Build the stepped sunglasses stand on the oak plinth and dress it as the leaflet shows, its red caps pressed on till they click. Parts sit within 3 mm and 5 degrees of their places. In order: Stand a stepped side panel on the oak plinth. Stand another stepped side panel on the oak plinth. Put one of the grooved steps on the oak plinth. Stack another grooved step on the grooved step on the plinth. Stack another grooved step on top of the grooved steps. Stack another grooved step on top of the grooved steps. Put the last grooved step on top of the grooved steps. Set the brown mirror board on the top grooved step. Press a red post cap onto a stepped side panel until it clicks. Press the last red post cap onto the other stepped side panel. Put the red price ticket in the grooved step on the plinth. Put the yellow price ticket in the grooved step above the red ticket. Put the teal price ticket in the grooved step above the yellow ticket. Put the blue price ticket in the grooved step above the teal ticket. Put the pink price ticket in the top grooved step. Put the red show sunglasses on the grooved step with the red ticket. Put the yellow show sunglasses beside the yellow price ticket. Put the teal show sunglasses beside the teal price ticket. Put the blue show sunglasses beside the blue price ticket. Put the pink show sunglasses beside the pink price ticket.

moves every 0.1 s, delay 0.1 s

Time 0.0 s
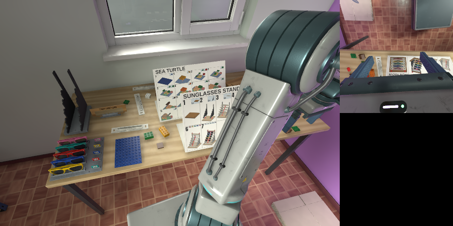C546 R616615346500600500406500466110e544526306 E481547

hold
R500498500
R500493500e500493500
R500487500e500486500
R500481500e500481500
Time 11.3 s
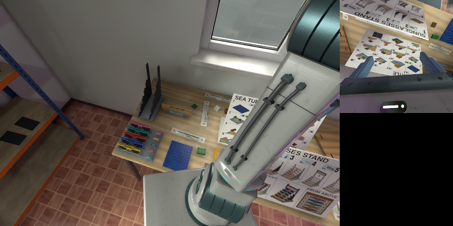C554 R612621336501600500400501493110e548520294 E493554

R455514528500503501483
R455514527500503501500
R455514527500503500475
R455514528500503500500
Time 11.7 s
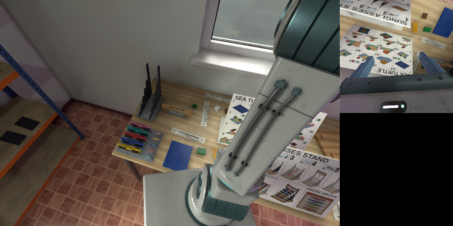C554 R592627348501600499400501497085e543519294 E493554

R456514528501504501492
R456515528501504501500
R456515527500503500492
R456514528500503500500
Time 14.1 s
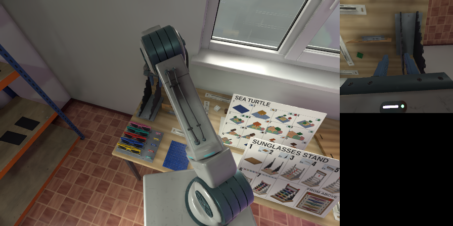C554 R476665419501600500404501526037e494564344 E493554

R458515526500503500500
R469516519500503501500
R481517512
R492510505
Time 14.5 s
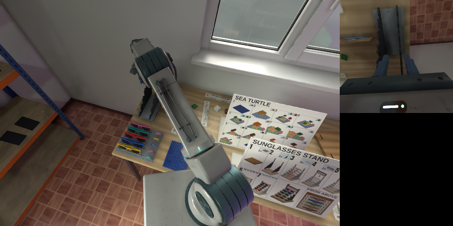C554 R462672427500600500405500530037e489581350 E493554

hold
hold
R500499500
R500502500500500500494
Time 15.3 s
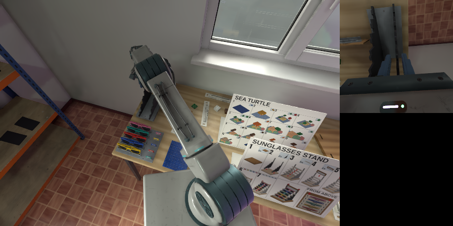C554 R461682426500600500404500530025e488586351 E493554

R499528499
R500523500
R500514500
hold
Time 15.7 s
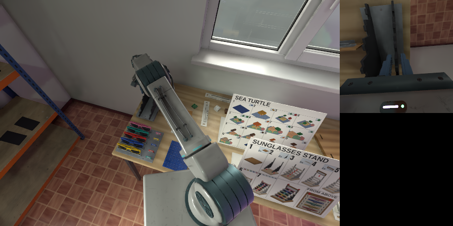C554 R461692426500600500405500530020e487593352 E493554

hold
R500499500500500501480
hold
hold
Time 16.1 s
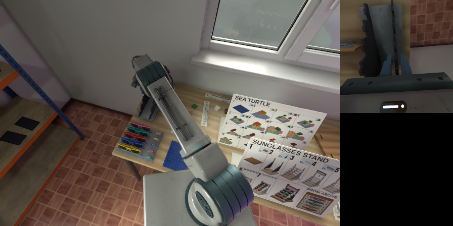C554 R460692426499600500405499530005e487593353 E493554

hold
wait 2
R500492500
R500484499
R498479494
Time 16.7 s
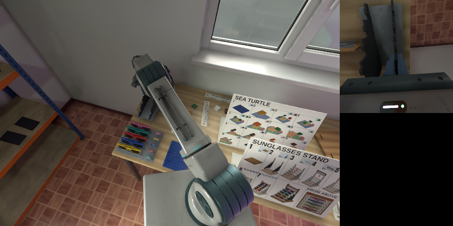C554 R460689426499600500405499530005e487590352 E493554

R495478488500499500500
R490473479500494499500
R487468471500488499500
R485464465500484500500
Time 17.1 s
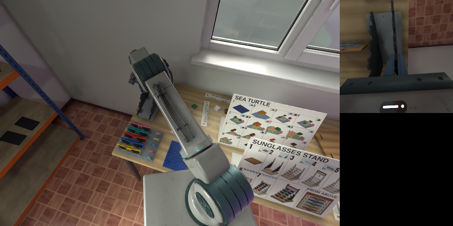C554 R457678417500600500402500521005e485576345 E493554

R485463463499482500500
R484463463499482500500e496461471
R484463462500482500500
R484463462500481499500
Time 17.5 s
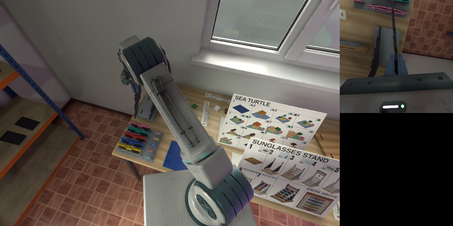C554 R451664403499600500400499498005e484559333 E493554

R484463462500481499500
R483464462499481500500
R483464462499481500500
R485464462500481500500
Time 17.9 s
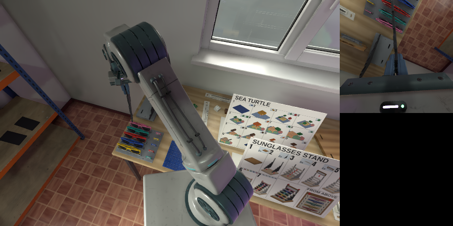C554 R444648387500600500405500469005e486545321 E493554

R485464462500481500500
R485463461500481500500
R485463462500482500500
R485463462499482500500
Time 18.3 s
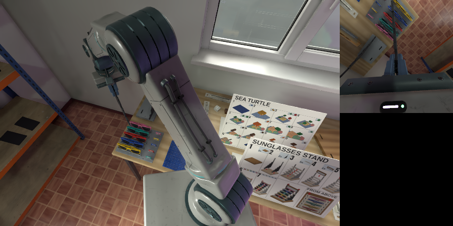C554 R437633370500600500417500444005e491535309 E493554

R486463463499482499500
R487465464500485500500
R488467467500489500500
R491475474
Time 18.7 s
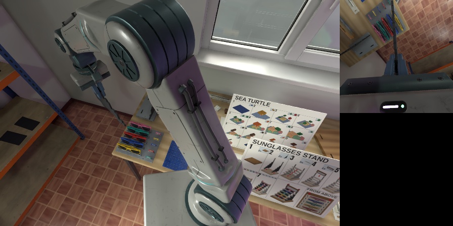C554 R431617354500600500433500425005e496529300 E493554

R493484483
R496492492
hold
hold
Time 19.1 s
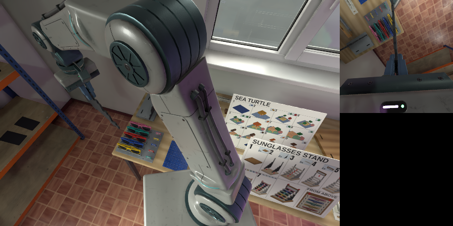C554 R429611348500600500435500424005e497528298 E493554

R501500501500499500500
hold
hold
hold
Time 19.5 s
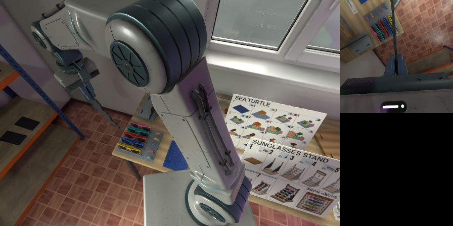C554 R429611348500600500436500423005e497528298 E493554

B496500494
B490500485
B483500472
B477501461
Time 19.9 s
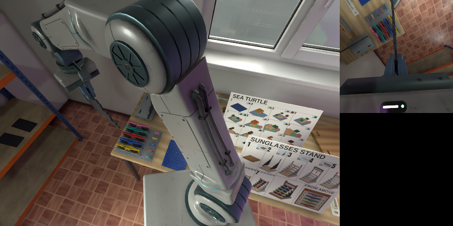C554 R429611348500600500436500423005e497528298 E493554

R501499500 B471501451
B465502444
R501499500500501500500 B460502437
B456503430
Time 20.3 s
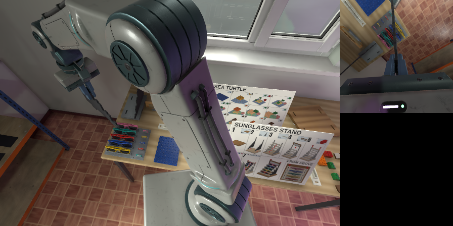C554 R429611348500600500435500424005e497528298 E493554

B453503425
B452504422
B451504421
B451504422
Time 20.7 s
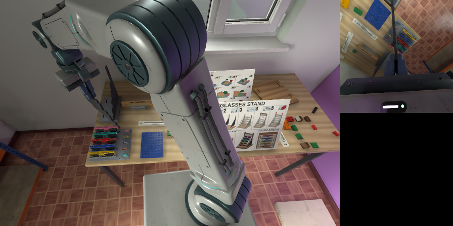C554 R429611349500600500435500424005e497528298 E493554

R500500500 B451504425
B454503427
B457503432
B461503438
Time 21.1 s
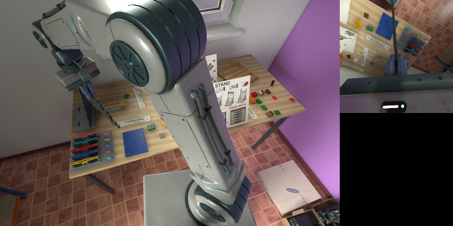C554 R429611349500600500435500424005e497528298 E493554

B465502445
B471502455
R499500499 B477501465
R499500500 B484501475
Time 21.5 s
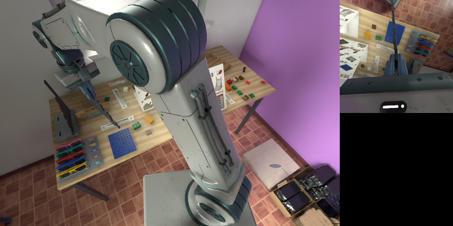C554 R429611349500600500435500424005e497528298 E493554

B491501486
R499500500 B498501493
R499500500500499500500 B505501493
B512501485
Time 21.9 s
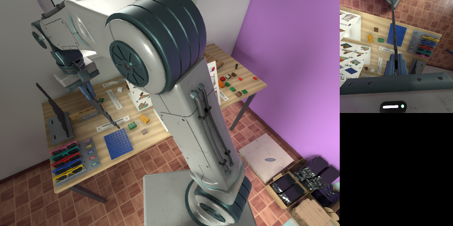C554 R429611348500600500436500423005e497528297 E493554

B518500474
R502500502 B524500463
R502500502 B531499456
B537499449
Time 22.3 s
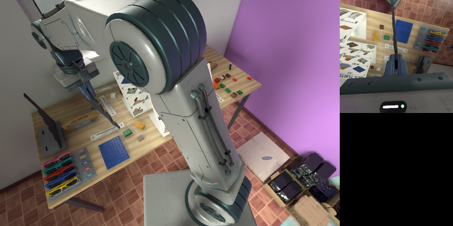C554 R429611348500600500436500423005e497528295 E493554

R500500502 B542498442
R501500502500501500500 B546497435
B551496429
B555496426
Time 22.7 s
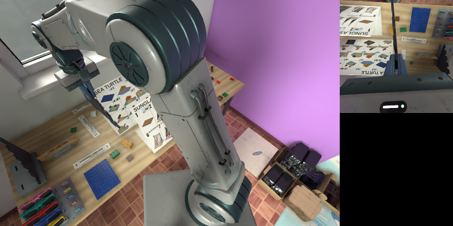C554 R429611349500600500435500424005e497528298 E493554

R501499501 B559495423
B562495419
B565494417
B566494416
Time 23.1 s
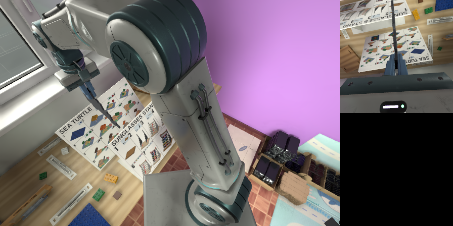C554 R430611349500600500435500424005e497528298 E493554

B567493415
B567493416
B566494419
B565494422
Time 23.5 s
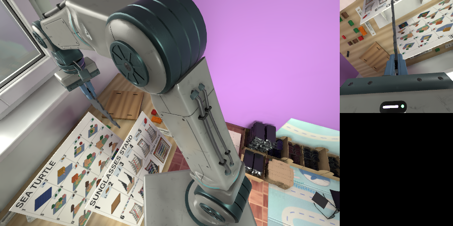C554 R430611349500600500435500424005e497528293 E493554

B564494423
B562494425
B558495430
B554495435
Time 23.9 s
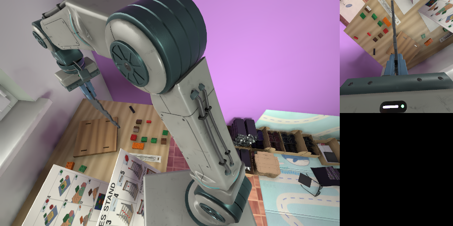C554 R430611348500600500435500424005e497528297 E493554

B551496440
B546496446
B541497452
R500499498 B535497459
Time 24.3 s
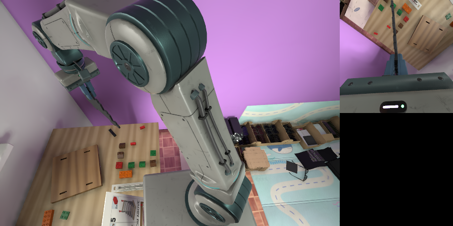C554 R429611349500600500435500424005e497528295 E493554

B529498468
B523498476
R500499498 B517498485
B510499492
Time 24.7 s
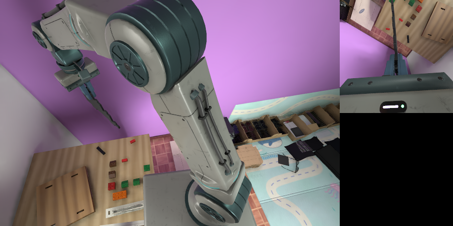C554 R429611348500600500435500424005e497528297 E493554

R500499498 B504499499
hold
hold
hold
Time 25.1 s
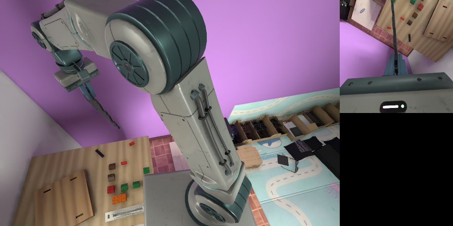C554 R429611348500600500435500424005e497528298 E493554

hold
B500500500 E507500
E527501
E557502
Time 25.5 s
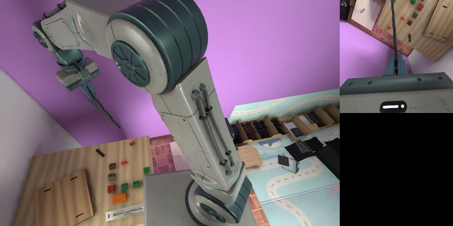C554 R433611350500600500433500426005e499528298 E495554

E590504
E619505
E640506
E649506
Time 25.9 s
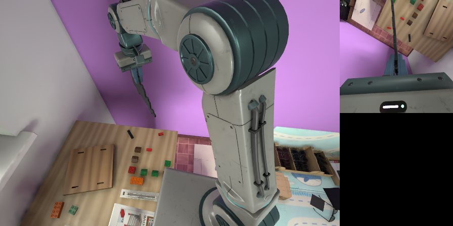C555 R491611369500600500407500463005e527527293 E521556

E647506
E634505
E610505
E577503
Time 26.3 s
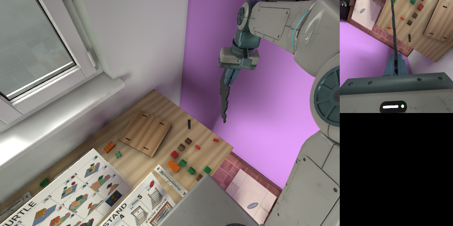C557 R568610352500600500402500521005e556527268 E555557

hold
hold
hold
hold
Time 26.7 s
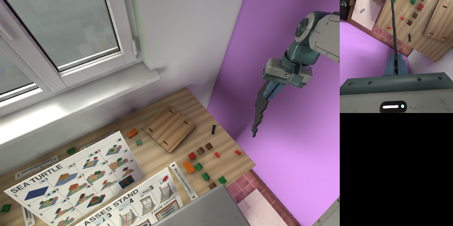C557 R585610341500600500406500535005e560527260 E563557

hold
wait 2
R485510501500495500500
R470520503500490500500
R460526504500488500500
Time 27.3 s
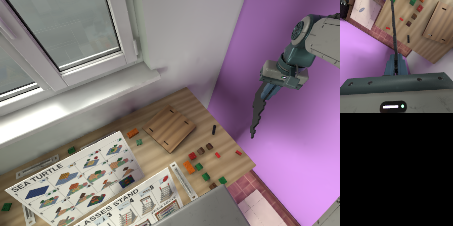C557 R579615341500600499404500528005e559527260 E563557

R458528504501487501500
R458529504501486501500
R456528504500485501500
R456528504500486500500
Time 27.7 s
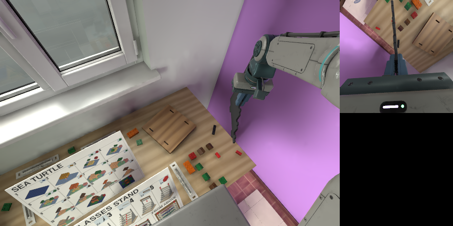C557 R560627343499600500400499508005e555529264 E563557

R457529504500486500500
R456529505500486501500
R456528505501486501500
R456528505501486501500
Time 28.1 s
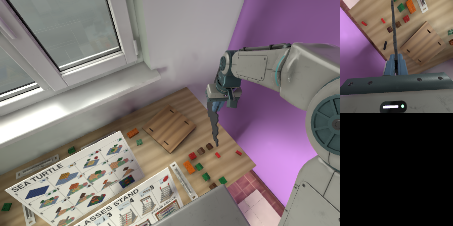C557 R541640345499600500401499487005e550533271 E563557

R457528504500486501500
R457528505500486500500
R457529506500486500500
R456528505500486501500
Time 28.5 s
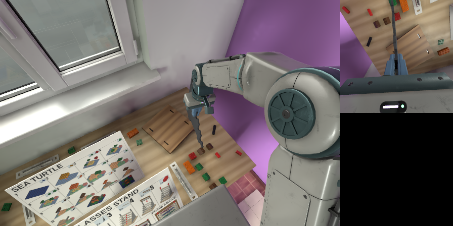C557 R522652347498600499406498466005e543540280 E563557

R457528505500486501500
R457528506501486501500
R457529506501486501500
R457529506500485501500
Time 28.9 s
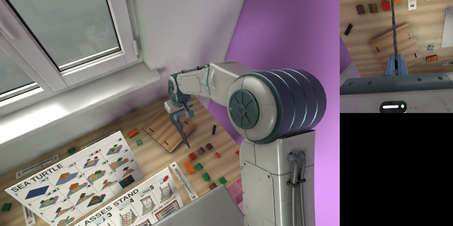C557 R504665349498600499415497447005e535550288 E563557

R457529506500486501500
R458529506500486500500
R460528506500487500500
R470526505500490501500
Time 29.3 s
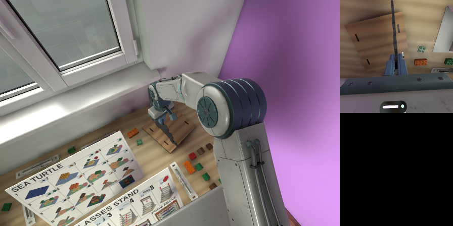C557 R486678351498600497428496430005e525564296 E563557

R483522503500494501500
R494512501
R498503500
hold
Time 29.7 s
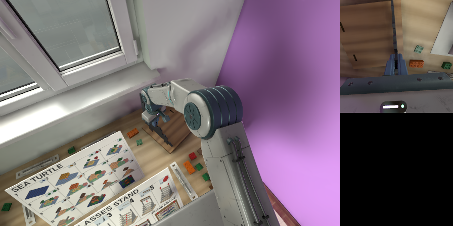C557 R481684352497600497432496427005e522570298 E563557

hold
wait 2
R500503500499499500500
R500507500
R500507500498499501500
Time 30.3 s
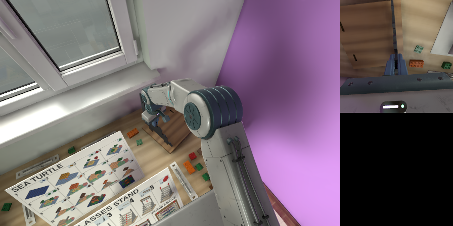C557 R481685352497600496433495426005e522571299 E563557

R501504501498500502500
R503503502498500503500
R503503503497500503500
R500502503
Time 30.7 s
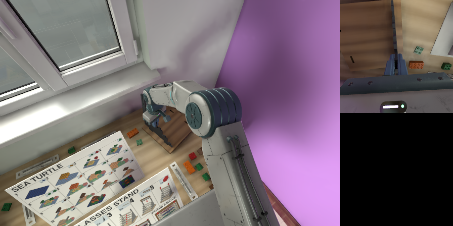C557 R481687353494600493433491426005e525574301 E563557

R498502503
R500502502500502500500
R503502502500503500500
R503502502500499500500
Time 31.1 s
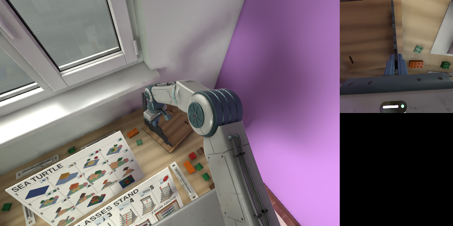C557 R481687354492599491432489427005e526576302 E563557

R502502501501496499500
R501502500502499498500
R499501499504502497500
R497502496505501496500
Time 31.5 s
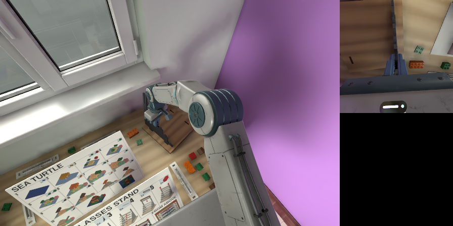C557 R482688354494599492433490426005e525575301 E563557

R495502495506500495500
R496502496504500496500
hold
hold
